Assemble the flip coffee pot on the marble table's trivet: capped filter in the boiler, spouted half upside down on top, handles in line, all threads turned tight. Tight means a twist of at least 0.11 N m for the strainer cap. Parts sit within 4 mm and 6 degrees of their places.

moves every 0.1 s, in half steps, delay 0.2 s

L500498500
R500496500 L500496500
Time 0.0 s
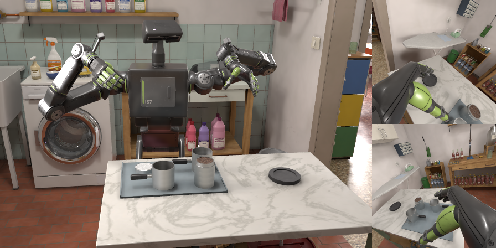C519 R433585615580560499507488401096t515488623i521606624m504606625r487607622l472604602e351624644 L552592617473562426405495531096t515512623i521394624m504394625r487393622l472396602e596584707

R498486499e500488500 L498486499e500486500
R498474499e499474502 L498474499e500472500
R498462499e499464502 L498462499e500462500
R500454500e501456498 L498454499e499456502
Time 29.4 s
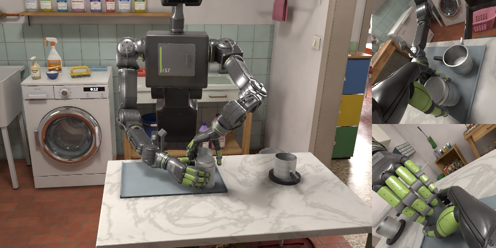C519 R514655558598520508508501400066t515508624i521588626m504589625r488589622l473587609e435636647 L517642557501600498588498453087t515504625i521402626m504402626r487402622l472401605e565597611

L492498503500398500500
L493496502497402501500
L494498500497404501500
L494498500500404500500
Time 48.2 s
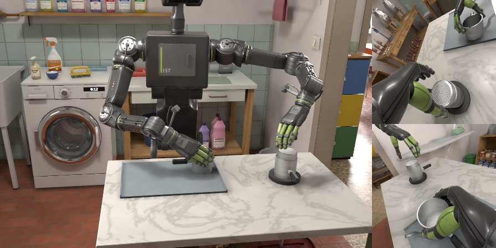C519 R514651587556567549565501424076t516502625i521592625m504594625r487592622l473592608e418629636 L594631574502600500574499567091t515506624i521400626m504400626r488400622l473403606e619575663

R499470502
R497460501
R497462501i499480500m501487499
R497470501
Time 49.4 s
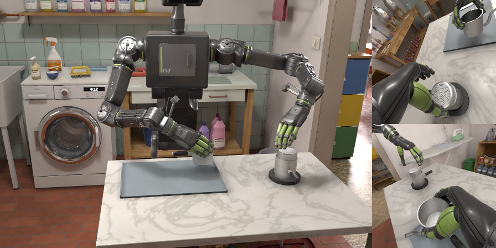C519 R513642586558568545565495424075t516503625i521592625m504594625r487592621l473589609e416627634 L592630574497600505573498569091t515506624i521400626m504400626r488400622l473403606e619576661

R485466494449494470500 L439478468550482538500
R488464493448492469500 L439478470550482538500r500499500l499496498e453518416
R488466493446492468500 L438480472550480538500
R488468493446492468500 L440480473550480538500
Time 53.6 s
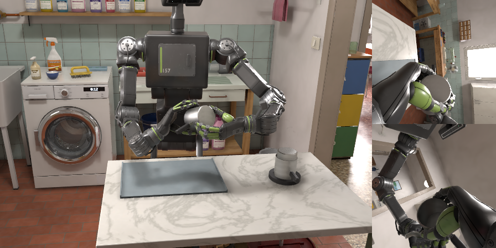C519 R505612575599498489504414551082t516499624i522595625m504597625r487594621l473591609e435630635 L515605563414472544552454572076t515498626i521408626m504406625r487410622l472408608e590609634

R488498504500500500500 Le480524503
Le471532504
Rt499500500 L499498502e464534503
L499496502e463532503
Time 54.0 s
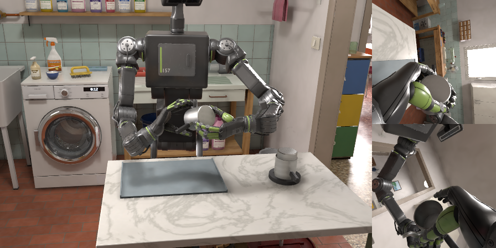C519 R500612576599498489504414551096t516491624i521603625m504603625r487603621l472601604e433631636 L515605563414472544552454572076t515498626i521408626m504406625r487410622l472408608e588612635

L499498502e461530502
R495498502 L499496502499498497500e459528501
R476498506504500501500 L518498503495494492500e477520508
R451500509511502504500 L545502507491488486500
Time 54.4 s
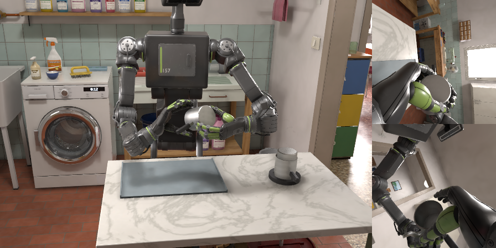C519 R500612576599499489504414551096t515491624i521603625m504603625r487603621l472602604e433631636 L515605563414472544552454572076t515498626i521408626m504406625r487410622l472408608e581619636

R456502513532506512500 L576504510483480478500
R478504517555512519500 L600504513475474469500
R493506519568514524500 L612506515471472463500
R497508518572514525500e436516559 L613506518471472463500
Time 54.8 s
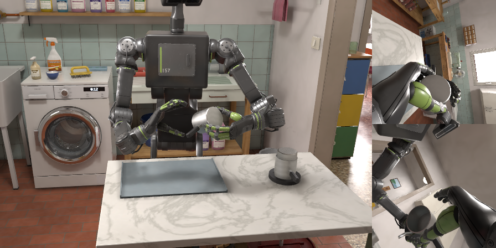C519 R493613577599505487510409540096t515491624i521603625m504603625r487603621l472602604e427633641 L524606564408485537540455580076t515498626i521408626m504406625r487410622l472408608e583621641

R496508516573516526500e423502545 L611506519473472464500
R495508513572516524500e414486529 L607508522473472464500
R493506512567514521500e411470509 L598506525475472465500
R496506511562512522500e402450482 L588506528476474467500
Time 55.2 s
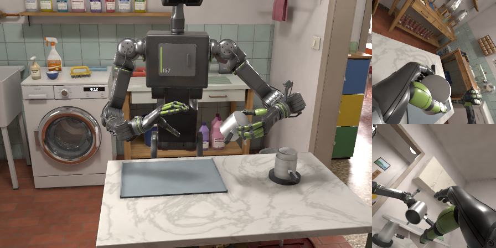C519 R492616580594532486530406486096t515491624i521603625m504603625r487603621l472602604e413637655 L550609566403517516509466594076t515498626i521408626m504406625r487410622l472408608e598616656

R498506510556512522500e400430459 L580506527478478472500
R496506509551512518500e413422454 L570506525482482476500
R495504507546510515500 L561504526483484476500
R495504509546508515500e468450466 L560506527483482478500t501469499i498518500m500510500r502507500
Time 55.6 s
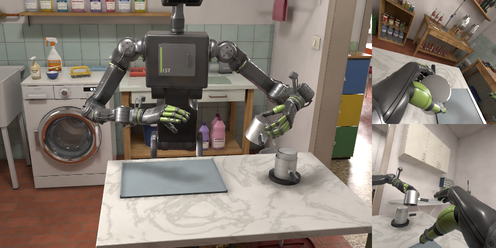C519 R491618583586551497540429442096t515491624i521603625m504603625r487603621l472602604e392627652 L571612570409541491484485598076t515498626i521408626m504406625r487410622l472408608e606612672

R496506509551510518500e497482480 L572508530480478475500
R498508510559512520500 L581510535479476471500
R497506507555514519500 L560516527483484476500
R496506505547512516500 L530524512492492488500
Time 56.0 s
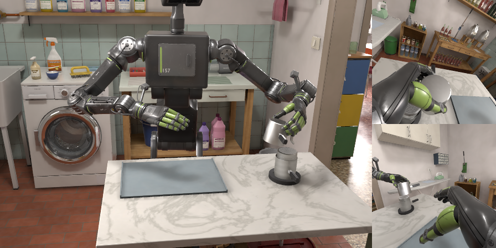C519 R490620585579560511542459419096t515491624i521603625m504603625r487603621l472602604e384616645 L586615575421555472468503595076t515498626i520408626m504407625r488410622l472408608e605613684

R495504502534508513500 L510520502497496497500
R497502503521504508500
R499500504509502504500
hold
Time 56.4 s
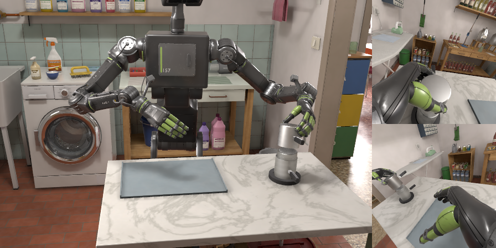C519 R490622586574563526537495407096t515491624i521603625m504603625r487603621l472602604e386614640 L596620578431560461461515591076t516498626i520408626m504407625r488410622l472408608e602616690

R499498504500498500500
hold
R497498501
L497498501t499469499i500518500r501506500
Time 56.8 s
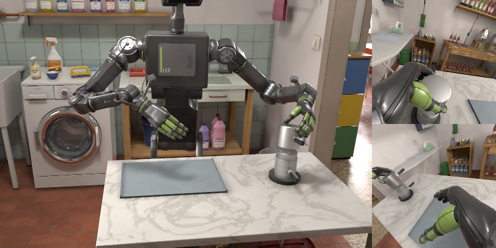C519 R490622587573562529537500407096t515491624i521603625m504603625r487603621l472602604e386614639 L596620578430560461461515591076t516498626i520408626m504407625r488410622l472408608e602616690

L496506499500498496500
L493514497500498494500
L491516495500498496500
L493510491
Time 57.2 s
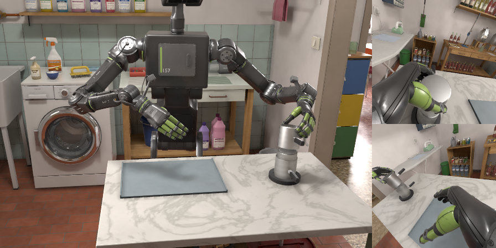C519 R490622586573562529537500407096t515491624i521603625m504603625r487603621l472602604e386614639 L596621578431561460461515591076t516498626i521408626m504407625r488410622l472408608e602617690

L497508492503500497500
L496508494508500497500
L494508493512500496500
L493508491517500494500
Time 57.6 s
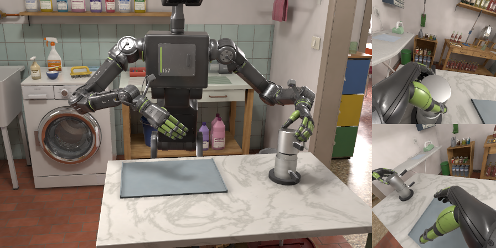C519 R490622586573562529537500407096t515491624i521603625m504603625r487603621l472602604e386614639 L595624576433563461461515591076t515498626i521408626m504407625r488410622l472408608e601617689

L493506491517500494500
L494508493515500495500
L497508497508500497500
L497508501
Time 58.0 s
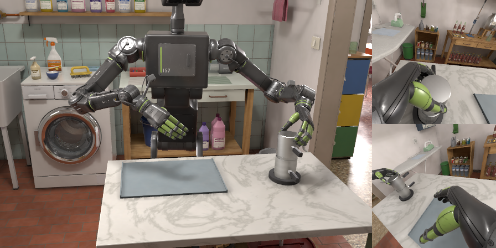C519 R490622586573562529537500407096t515491624i521603625m504603625r487603621l472602604e386614639 L594627574436570468461506592076t515498626i521408626m504407625r488410622l472408608e606613686

L497504503
hold
hold
Lt499474500i499515500m501508499r500505500
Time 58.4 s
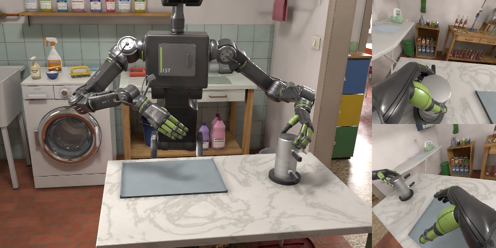C519 R490622586573562529537500407096t515491624i521603625m504603625r487603621l472602604e386614639 L594629573437572471461503592076t515498626i521408626m504407625r488410622l472408608e606612685

L499496502t499489501i500506501m500503500r500502500
Lt500501500i500499500m500499500r500499500l500499500
L499492502t500503500i500497500m500497500r500497500l500497499
L506480507t500504499i500496500m500496500r500495500l500496498
L519464512t500502500m500496500l500496498
L532452517t500502500i500496500m500495500r500495500l500495498
L541440522t500502500i500496500m500495500r500492500l499490495
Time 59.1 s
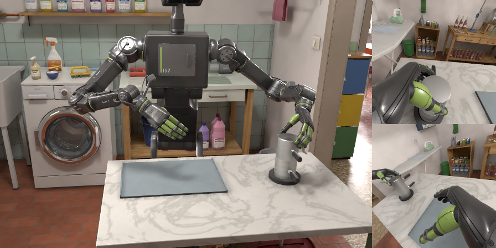C519 R490622586573562529537500407096t515491624i521603625m504603625r487603621l472602604e386614639 L594627574437572471461503592083t515502626i521404626m504404625r487407622l472406608e607611685

L550428526t500503499i500496499r500492500l500493497
L556422528501500498500t500504499l500495498
L543438523
L527460515i500499500
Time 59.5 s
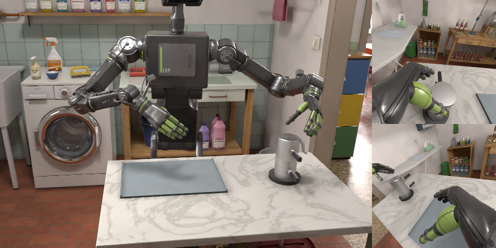C519 R490622586573562529537500407096t515491624i521603625m504603625r487603621l472602604e386614639 L604615578437571470461503592091t515505625i521399626m504398626r487398622l472400605e610606686

L512480507t500501500
hold
hold
L497498503
